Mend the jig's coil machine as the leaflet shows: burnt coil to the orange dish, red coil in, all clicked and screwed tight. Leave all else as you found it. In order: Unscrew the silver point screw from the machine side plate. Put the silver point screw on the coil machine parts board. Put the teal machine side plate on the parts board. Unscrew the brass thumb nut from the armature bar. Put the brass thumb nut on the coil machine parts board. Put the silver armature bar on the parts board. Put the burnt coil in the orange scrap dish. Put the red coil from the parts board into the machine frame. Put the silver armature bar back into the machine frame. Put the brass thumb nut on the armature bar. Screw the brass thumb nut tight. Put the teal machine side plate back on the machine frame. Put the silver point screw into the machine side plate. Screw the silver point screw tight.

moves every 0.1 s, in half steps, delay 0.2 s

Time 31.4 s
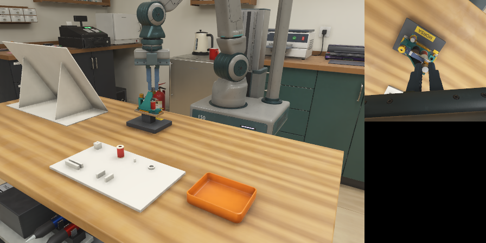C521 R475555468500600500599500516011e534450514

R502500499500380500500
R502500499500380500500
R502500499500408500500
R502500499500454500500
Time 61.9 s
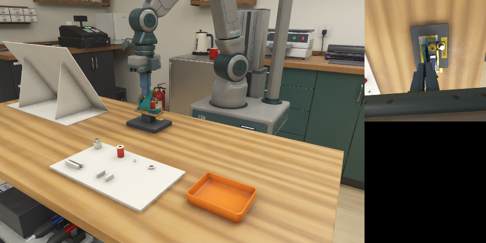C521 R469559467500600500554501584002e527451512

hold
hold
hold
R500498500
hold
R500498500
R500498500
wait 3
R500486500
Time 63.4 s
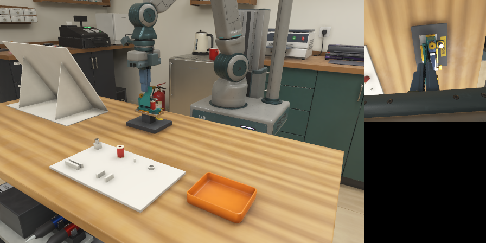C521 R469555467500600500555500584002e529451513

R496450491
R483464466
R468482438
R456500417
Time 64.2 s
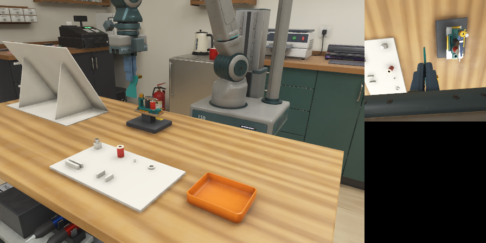C521 R459544447500600500554500584002e521454506

R450530404
R450534404
R450538404
R451540406
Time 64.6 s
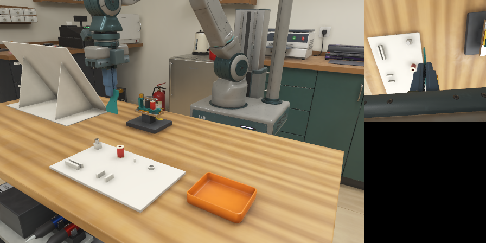C521 R449550426500600500554500584002e506465492

R452542408
R456546412
R460546421
R471538445
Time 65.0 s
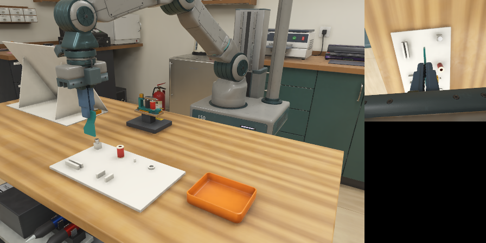C521 R440559406501600500555500584002e495483476

R482528471
R492514488
hold
hold
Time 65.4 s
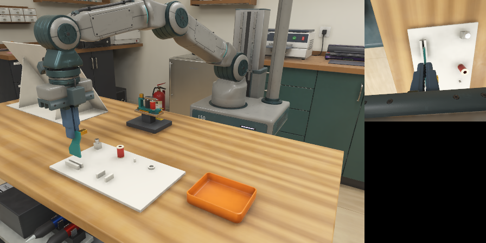C521 R435566396500600500554500584002e490501465

hold
R500500500
hold
R500504500
R501510502
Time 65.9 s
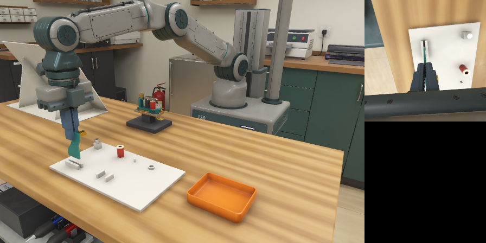C521 R434567395500600500554500584002e490502464

R503516501
R501518502
R500514500
R498508501
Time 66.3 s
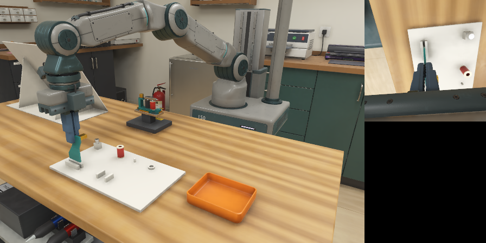C521 R435570396500600500554500584002e489502464

R496504502
R493504503
R489504505
R488504503
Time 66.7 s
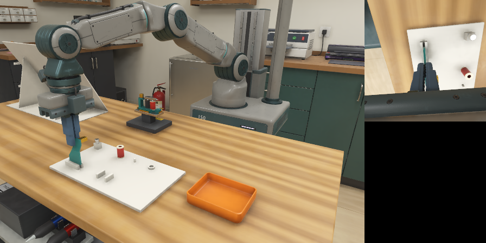C521 R434571396500600500554500584002e489502464

R493502503
hold
R498504501
hold
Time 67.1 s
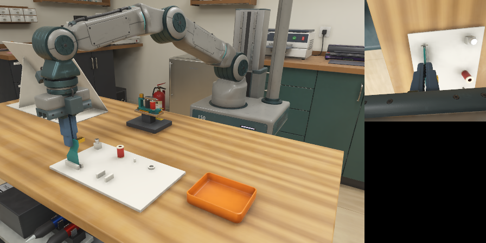C521 R432572396500600500554500584002e488504464

hold
hold
R502502499
R502506499
R502508499
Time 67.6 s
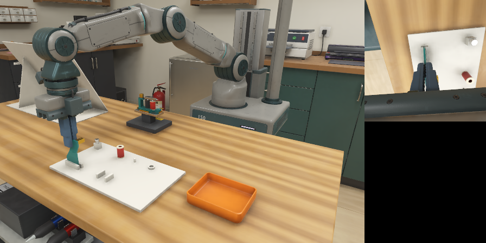C521 R432572397500600500554500584002e488504464

R502508499500498500515
hold
hold
R500500500
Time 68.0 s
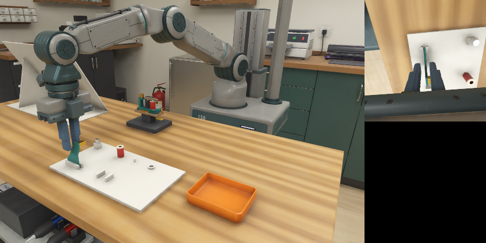C521 R433574396500600500554500584017e488504464

R500498500
R500486500
R501472502500502500508
R502460505500510500500
R507454515500524500500
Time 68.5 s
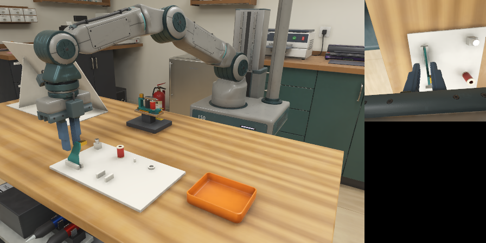C521 R433573396500600500554500584017e488503464

R513456534500552500500
R521462552500580500500
R525468561500598500500
R529474564500606500500
